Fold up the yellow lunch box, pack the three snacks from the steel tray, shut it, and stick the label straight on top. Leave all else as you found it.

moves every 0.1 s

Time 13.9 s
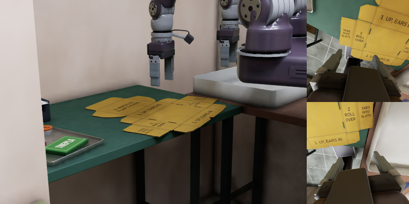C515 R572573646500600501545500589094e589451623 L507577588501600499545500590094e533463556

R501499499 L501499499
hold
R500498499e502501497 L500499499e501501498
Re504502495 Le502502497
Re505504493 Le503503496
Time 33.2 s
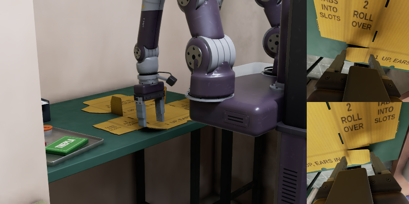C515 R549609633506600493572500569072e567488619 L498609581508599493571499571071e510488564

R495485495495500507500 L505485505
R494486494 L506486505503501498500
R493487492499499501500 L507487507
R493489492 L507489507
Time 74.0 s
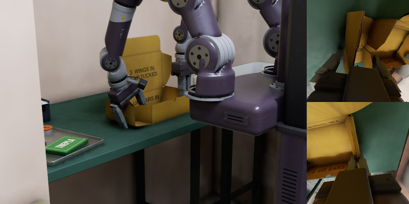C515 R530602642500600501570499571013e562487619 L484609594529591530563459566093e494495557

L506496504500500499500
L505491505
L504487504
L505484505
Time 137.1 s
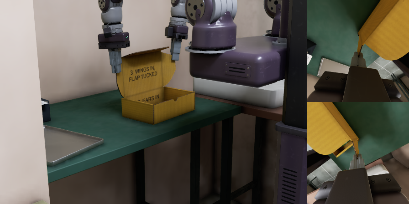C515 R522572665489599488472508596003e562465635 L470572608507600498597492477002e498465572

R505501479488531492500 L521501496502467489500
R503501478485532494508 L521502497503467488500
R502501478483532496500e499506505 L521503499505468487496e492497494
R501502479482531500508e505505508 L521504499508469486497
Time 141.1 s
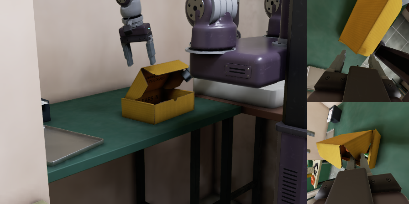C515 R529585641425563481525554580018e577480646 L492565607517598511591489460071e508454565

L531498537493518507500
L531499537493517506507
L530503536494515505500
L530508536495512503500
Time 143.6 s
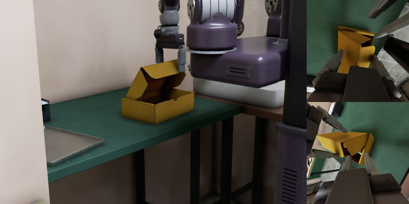C515 R537579651431568476510542590051e584473647 L516577635502600498576497435088e525470589

R488498537522470495500
R483500536523471495513 L499501499501500501500
R474503532522472496500 L499500499501500502500
R465507527521473496513
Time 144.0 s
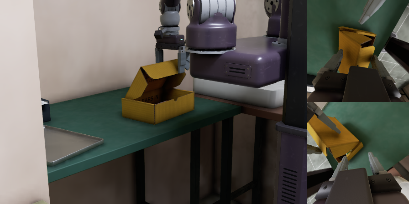C515 R528580667447581473470512595076e577474648 L516577635501600499576499435088e525469589

R459510523521474496500 L500500499
R457510521520475497512
R456512519519476497500
R455514516518478497505
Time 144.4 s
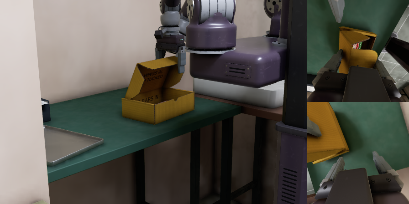C515 R509586677461590480437490577094e563483648 L516578636500600499576500435088e525469589

R456520506514483498500
R460527495509489499500
R464533485505494500500
R469533477
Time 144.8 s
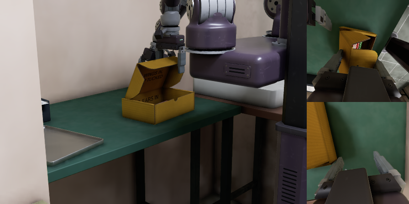C515 R493598675466593485426483565094e551497645 L516578636500600499576500435088e526469589

R476528467
R483521462
R494511471
R503503484
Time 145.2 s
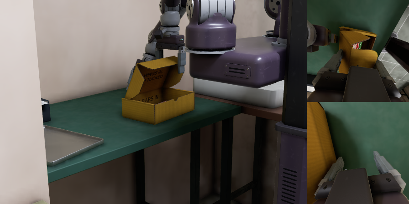C515 R486605663466593486426483565094e545503639 L516578636500600500576500435088e526469589

R505499494
hold
hold
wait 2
L502501497499500499500
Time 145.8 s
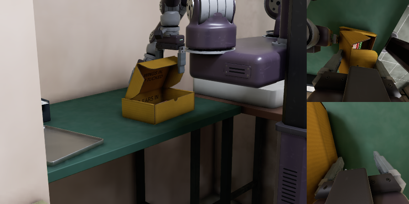C515 R487605662465593486426483565094e545502639 L516578635500600499576499435088e525469589

L504503495498500498500
L506505493498500497500
L508507491497500496505
L510509490495500495500
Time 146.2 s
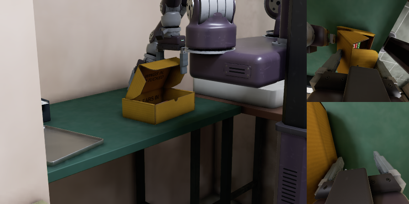C515 R487605662465593486426483565094e545502639 L517578634502600498576497435094e526469588

R501499499 L511509489495501494500
hold
L506509492496500496500
hold
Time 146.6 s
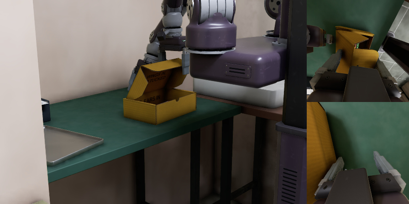C515 R488605662465593486426483565094e545502639 L519579633503600498576496435094e526469588

hold
hold
R508492520500501500470 L502505496496500496500
R518483538500502500460 L502503497497500497500
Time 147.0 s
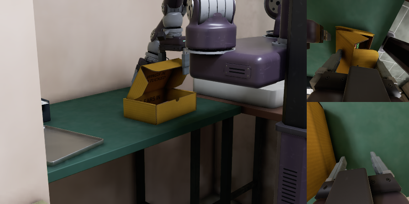C515 R490603667465593486427483566061e546501641 L519579633503600498576496435094e526469589

R530476536500502500463 L502503497498500497500
R539472522500501500465 L502503497
R544471509
R546474498498500500492
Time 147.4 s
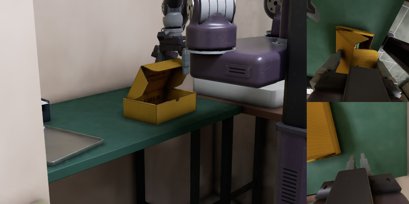C515 R507592675464592486428482567011e557490646 L519579633503600498576496435094e526469588

R544482480495499500500
R540490464493499500496
R538494455491499500500
R536495455491499500495
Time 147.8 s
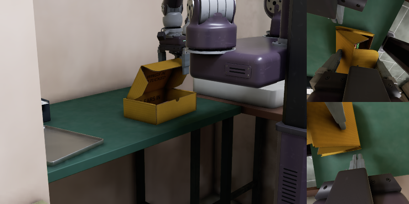C515 R523588661464590477428488568000e566478644 L519579633503600498576496435094e526469588

R525495458493499500500
R513496462494499500500
R502498473
R497500485
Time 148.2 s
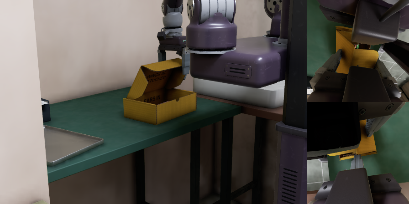C515 R527587648463588471427492568000e568474639 L519579633503600498576496435094e526469588

R497500492
hold
hold
hold
hold
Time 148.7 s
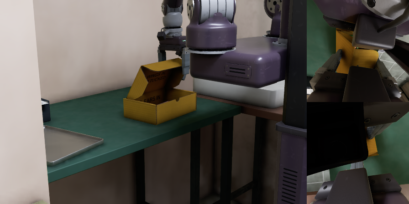C515 R527587647464588470427493568000e568474638 L519579633503600498576496435094e526469588

R509493507492513497500
R518486515483526493510
R517485510479531492500e515494517 L502503497498500498500e497505503
R510487501479532492517 Le498504504
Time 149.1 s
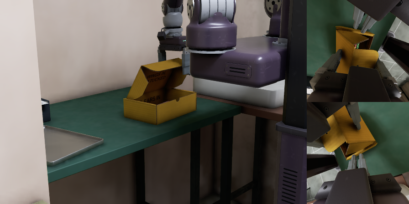C515 R533582651459584464456516588017e573472643 L519579633503600497576496435094e526469588

R505488494480532492500
R504489492480531492509
R503489491480531493500
R502489491480531493508
